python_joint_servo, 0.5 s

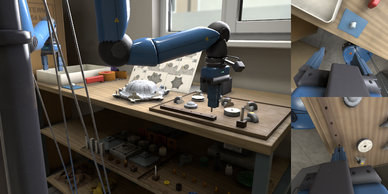R joints 47 -5 109 0 -103 -115, 298 -451 67, 0 0 -100, 93 -37 0, 5. L joints 29 10 101 0 -111 -29, 438 414 121, 0 0 -100, 0 -100 0, 94. Torso joints 734. Base. Camera -498 -594 296, 87 43 -25, 44 -90 -1
right.servo_j([0.824, -0.095, 1.898, 0.001, -1.802, -2.014])
right.gripper.move(0.005)
left.servo_j([0.506, 0.173, 1.757, 0.001, -1.929, -0.504])
left.gripper.move(0.094)
torso.move(0.734)
base.move(0.000, 0.000, 0.000)

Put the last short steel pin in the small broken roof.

right.servo_j([0.539, -0.114, 1.969, 0.002, -1.855, -1.729])
right.gripper.move(0.000)
